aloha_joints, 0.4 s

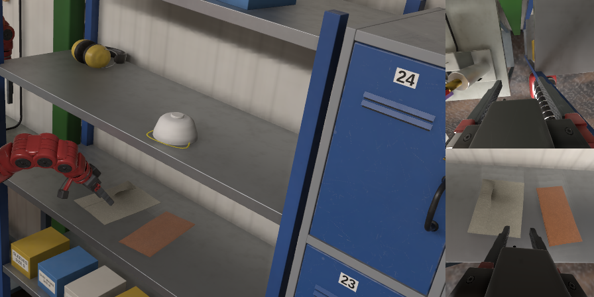R joints 5 8 -29 36 -56 -35 -45, 608 -224 99, 62 -3 -78, -6 -100 -1, 44. L joints 68 36 -30 5 17 -40 -1, 622 357 236, 0 0 -100, 0 -100 0, 80. Torso joints 801. Camera -446 -1409 1057, 73 53 -43, 63 -76 13
[1.179, 0.625, -0.517, 0.095, 0.302, -0.697, -0.011, 1.00, 0.091, 0.131, -0.511, 0.624, -0.984, -0.609, -0.787, 0.55, 0.801]

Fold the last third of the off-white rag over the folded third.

[1.179, 0.625, -0.518, 0.094, 0.302, -0.695, -0.011, 1.00, 0.265, 0.124, -0.552, 0.558, -0.909, -0.565, -0.714, 0.42, 0.802]
